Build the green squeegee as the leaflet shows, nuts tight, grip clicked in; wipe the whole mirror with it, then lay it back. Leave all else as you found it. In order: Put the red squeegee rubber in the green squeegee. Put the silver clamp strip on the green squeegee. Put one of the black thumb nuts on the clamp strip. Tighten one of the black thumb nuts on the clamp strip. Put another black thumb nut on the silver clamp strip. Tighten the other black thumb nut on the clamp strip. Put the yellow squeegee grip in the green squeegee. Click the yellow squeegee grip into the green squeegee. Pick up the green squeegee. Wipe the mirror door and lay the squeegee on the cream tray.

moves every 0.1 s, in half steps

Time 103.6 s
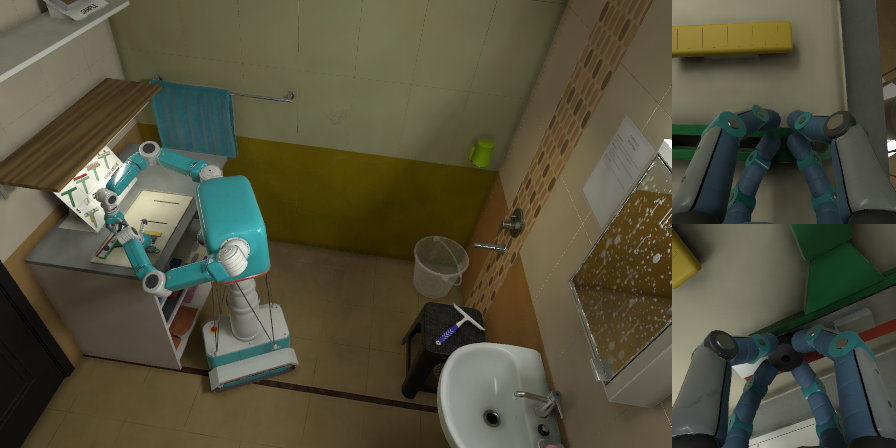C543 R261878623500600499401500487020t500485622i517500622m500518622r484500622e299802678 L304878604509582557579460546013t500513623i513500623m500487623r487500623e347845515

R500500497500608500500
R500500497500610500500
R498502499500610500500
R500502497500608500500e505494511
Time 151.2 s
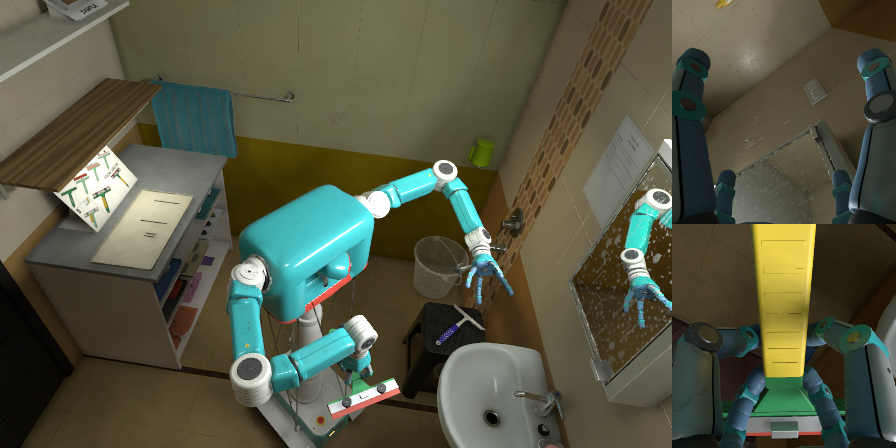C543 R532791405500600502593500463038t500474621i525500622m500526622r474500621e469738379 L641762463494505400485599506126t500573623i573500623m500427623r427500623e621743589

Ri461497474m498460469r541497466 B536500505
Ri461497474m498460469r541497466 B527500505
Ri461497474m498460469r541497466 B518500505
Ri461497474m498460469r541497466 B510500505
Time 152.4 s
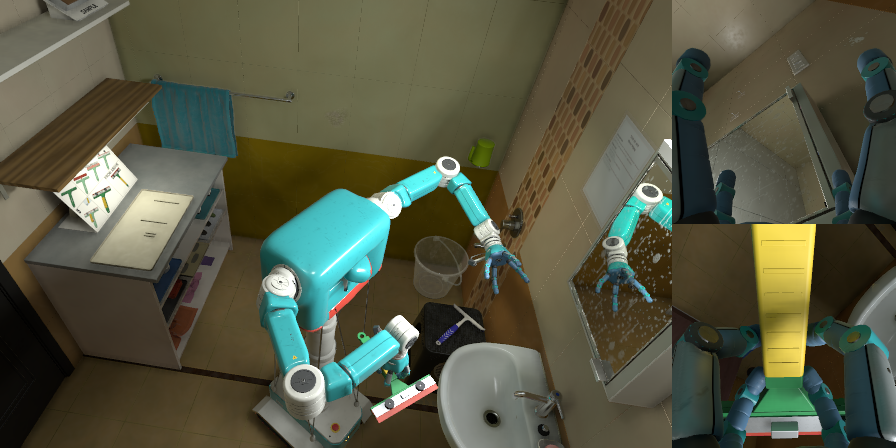C543 R555790404500600501597500475038t500474621i525500622m500526622r474500621e496738365 L656762474506505400484599504126t500573623i573500623m500427623r427500623e623743593

Ri461496474m498460469r541497466 L500500500500498500500 B515495581
R485494504i461496474m498460469r541497466 B515496590
Ri462496475m498460470r541497467 B514498589
Ri462496474m498460469r541497466 B514502585
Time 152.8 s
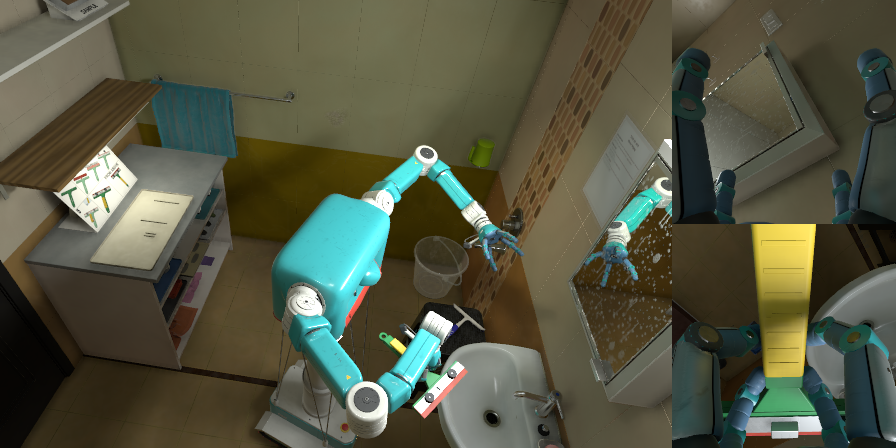C543 R581789411500600501600500500038t500474621i525500622m500526622r474500621e530737360 L661761504531505405484599500126t500573623i573500623m500427623r427500623e602742612

Ri462496474m498460469r541497466 L504508518 B515506582
Ri462496474m498460469r541497466 B516509582
Ri462496474m498460469r541497466 B517510581
Ri462496475m498460470r541497467 B518512576
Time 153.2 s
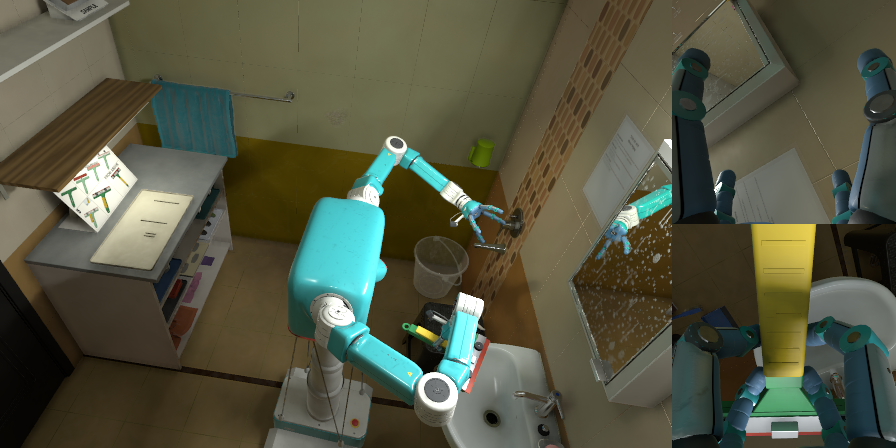C543 R607790429500600501596500527038t500474621i525500622m500526622r474500621e572737366 L658762540556505417484599495126t500573623i573500623m500427623r427500623e574743626

R503500510i462496475m498460470r541497467 B518514568
Ri462496475m498460470r541497466 B518517559
Ri462496475m498460470r541497466 L500500500 B517519555
Ri462496475m498460470r541497466 B517522554
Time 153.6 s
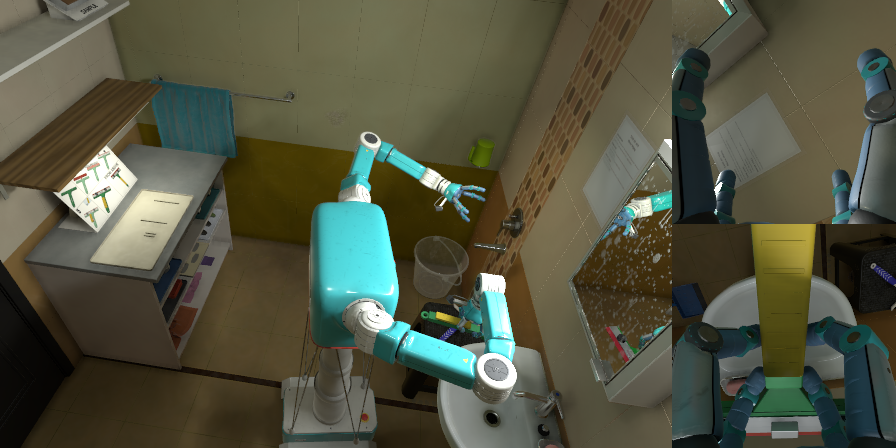C543 R627790448500600501587500549038t500474621i525500622m500526622r474500621e608737380 L650761568574505433486599492126t500573623i573500623m500427623r427500623e547743632

Ri462496474m498460469r541497466 B516525552
Ri462496475m498460470r541497466 B516527547
Ri462496475m498460470r541497466 B515529541
Ri462496475m498460470r541497466 B514532534
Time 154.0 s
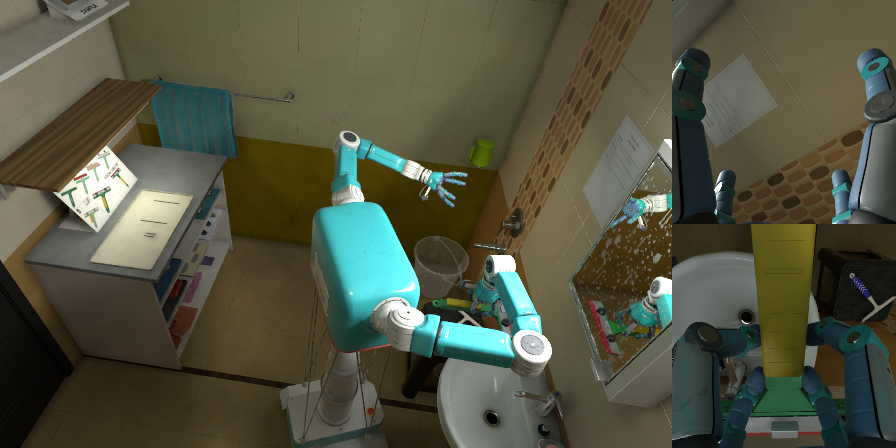C543 R639790467499600501576500565038t500474621i525500622m500526622r474500621e635737397 L638762590586505449488599489126t500573623i573500623m500427623r427500623e524743631

Ri462496475m498460470r541497466 B514534527
Ri462496475m498460470r541497467 B513536520
Ri462496475m498460470r541497467 L502504504 B512537514
Ri462496475m498460470r541497466 L500502503 B510538506
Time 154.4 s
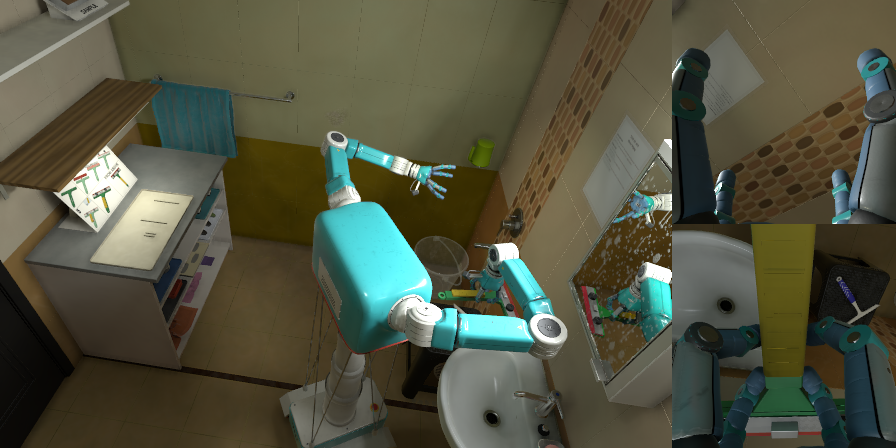C543 R645790479499600500568500573038t500474621i525500622m500526622r474500621e650737410 L630762601591505459489599488126t500573623i573500623m500427623r427500623e511743629

R497500500i462496475m498460470r542497466 B508540497
Ri462496475m498460470r541497466 L500502503500502500500 B506540491
Ri462496475m498460470r541497467
Ri462496475m498460470r541497466 L501504506
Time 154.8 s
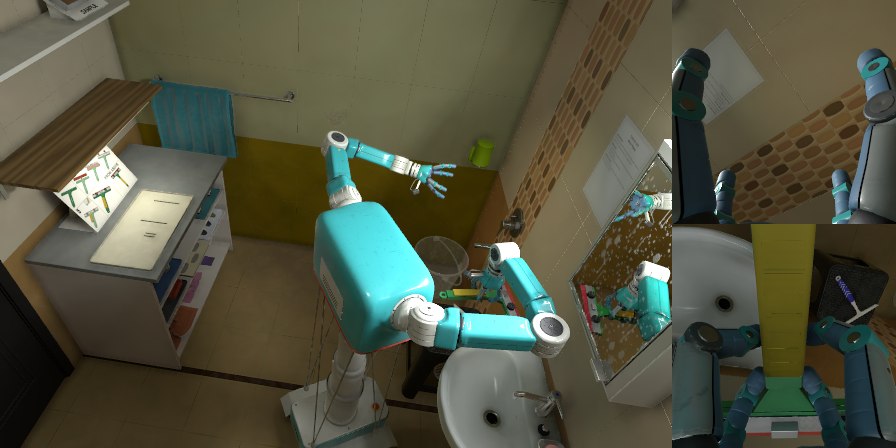C543 R645790479500600501568500573038t500474621i525500622m500526622r474500621e652737411 L632762601590505458489599488126t500573623i573500623m500427623r427500623e511743629

Ri462496475m498460470r541497466
Ri462496475m498460470r541497466
Ri462496475m498460470r541497466
Ri462496475m498460470r541497466
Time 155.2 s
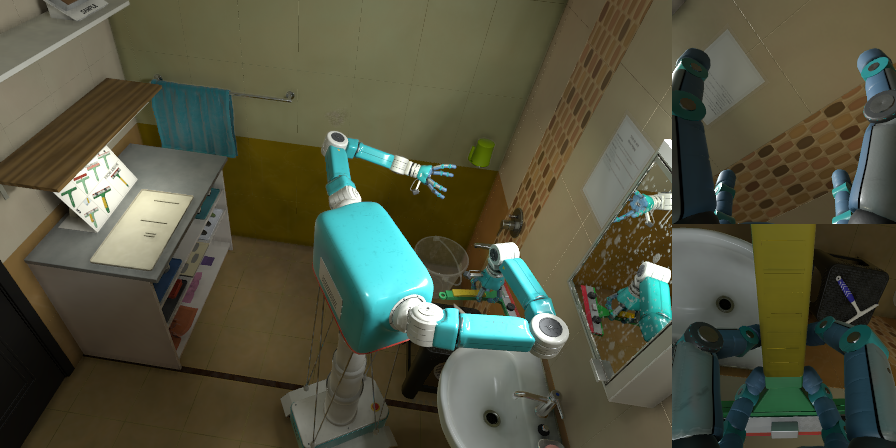C543 R645789478500600501569500573038t500474621i525500622m500526622r474500621e652737411 L631761600590505458489599488126t500573623i573500623m500427623r427500623e512743629

Ri462496475m498460470r541497466
Ri462496475m498460470r541497466
Ri462496475m498460470r541497466
R498500503i462496475m498460470r541497466 L498502503 B500500500
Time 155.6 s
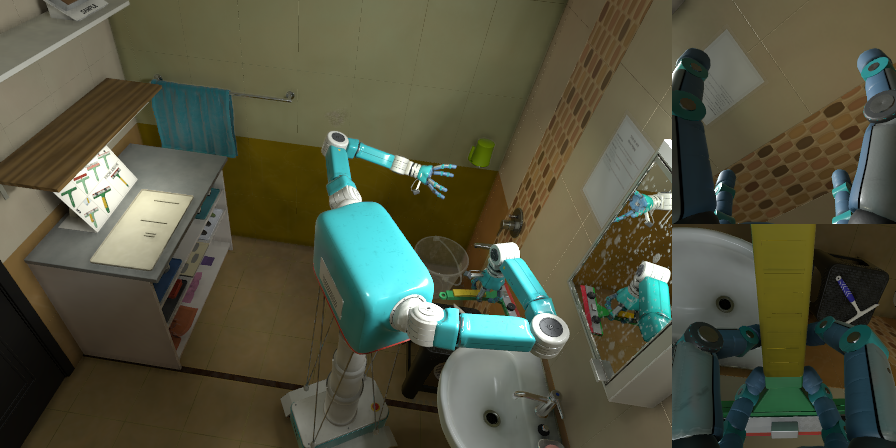C543 R645789478500600501569500573038t500474621i525500622m500526622r474500621e652737411 L632761600590505457489599488126t500573623i573500623m500427623r427500623e512743629

R498494499501502498500i462496475m498460470r541497466 L499502502497502500500
R495486494507502497500i462496475m498460470r541497467 L495498497495504504500
R498472482512506494500i462496475m498460470r541497466 L497492483490510503500
R500464473517508493500i462496475m498460470r541497466 L501490474487514505500
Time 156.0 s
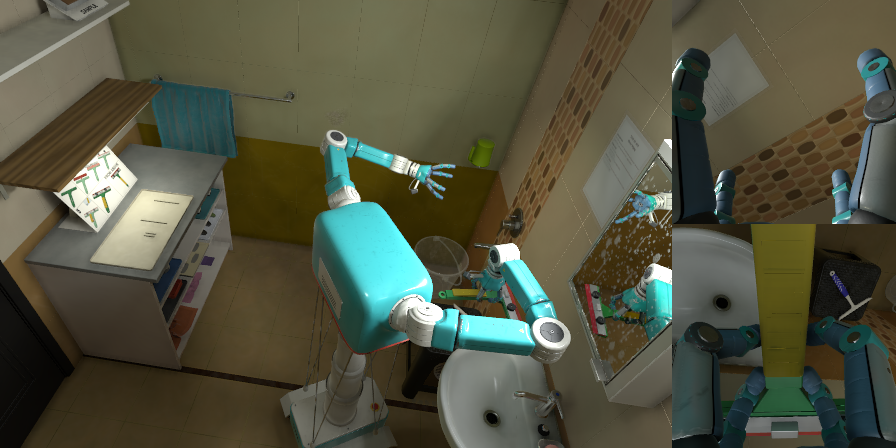C543 R644786476502600505570495571038t500474621i525500622m500526622r474500621e650736406 L629760598589505454487598485126t500573623i573500623m500427623r427500623e511741629

R500454466521510491500i462496475m498460470r541497466 L502488470481516506500
R498446462524512490500i462496475m498460470r541497466 L495484465477518508500
R495438459527512490500i462496475m498460470r541497466 L492482460476520510500
R490438459528512488500i462496475m498460470r541497466 L490480459477520508500
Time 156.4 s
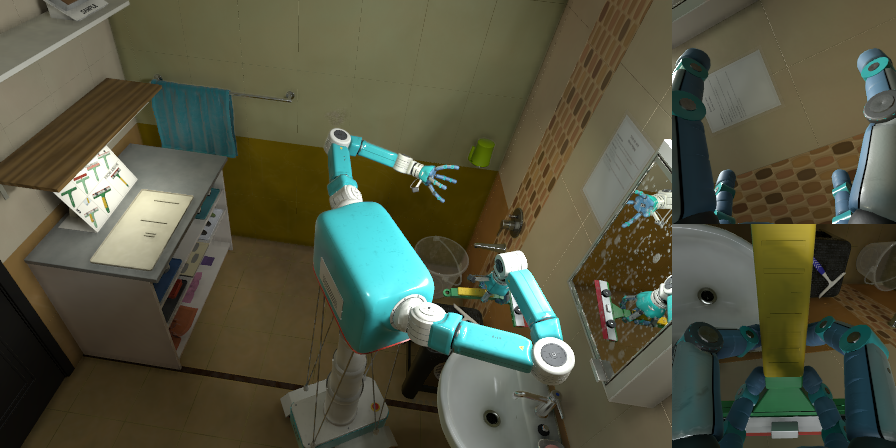C543 R644773466512596526575475561038t500474621i525500622m500526622r474500621e643731388 L629755588581501441477593470126t500573623i573500623m500427623r427500623e514739629

R492440460528512488500i462496475m498460470r541497467 L492482460477520508500
R496440460528512488500i462496475m498460470r541497467 L493484461476520510500
R498440462527512490500i462496475m498460470r541497466 L493482461476520510500
R497440463527512490500i462496475m498460470r541497466 L493482461476520510500
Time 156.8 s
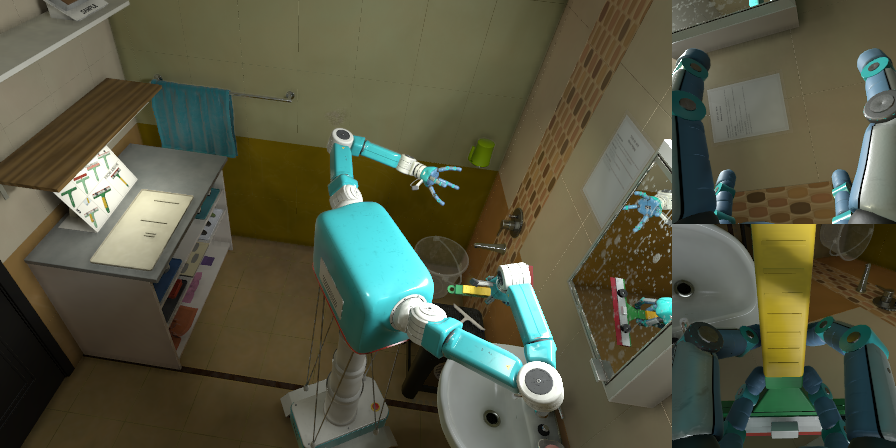C543 R643759456523587544577456546038t500474621i525500622m500526622r474500621e628725369 L627750578571495430465584459126t500573623i573500623m500427623r427500623e517739629

R493438465528510488500i462496475m498460470r541497466 L493482461476520510500
R493440465527510490500i462496475m498460470r541497466 L493482461477520508500
R495440465527512490500i462496475m498460470r541496466 L493482461477520508500
R497440466527512490500i462496475m498460470r541496466e328476449 L495482459476520510500
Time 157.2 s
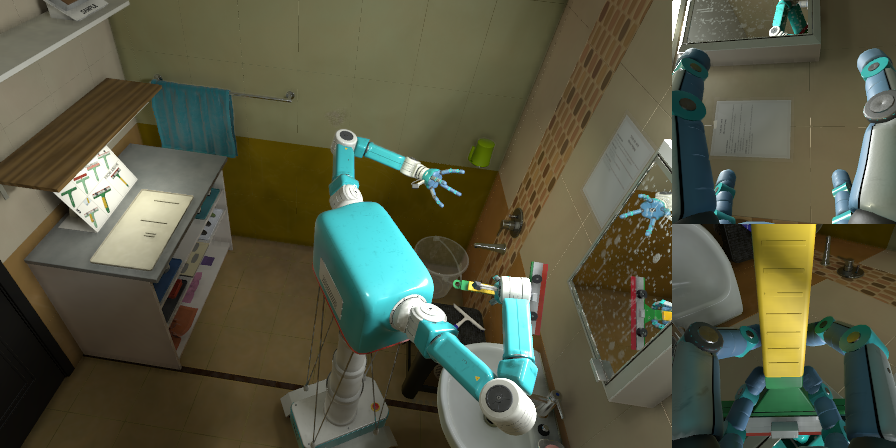C543 R641746447535573558576442529038t500474621i525500622m500526622r474500621e602719355 L625745568560486422453573451126t500573623i573500623m500427623r427500623e521740630

R497440466528512488500i462496475m498460470r541496466e336490465 L495482459476520510500
R498438464528512488500i462496475m498460470r541496466 L496482460476520510500
R498438462526514487500i462496475m498460470r541496466 L495482462475520507500
R499438460525514489500i462496475m498460470r541496466 L493484461475520507500
